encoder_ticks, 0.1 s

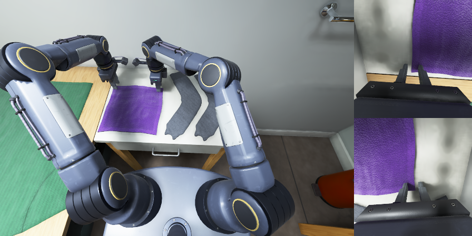R joints -26 77 19 43 -37 76 -44, 570 123 823, 0 0 -100, 100 0 0, 28. L joints 21 47 15 70 -34 64 -86, 574 344 823, 0 0 -100, -100 0 0, 28. Torso joints 448. Base. Head 3 60. Camera 40 5 1445, 49 3 -87, 5 -100 0
1757,2920,2269,2539,1627,2918,1544,28,2286,2584,2214,2844,1662,2776,1070,28,448,0,0,2048,2083,2733

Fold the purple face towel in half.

1759,2925,2267,2541,1626,2911,1544,28,2289,2589,2212,2845,1661,2768,1070,28,448,0,0,2048,2083,2733
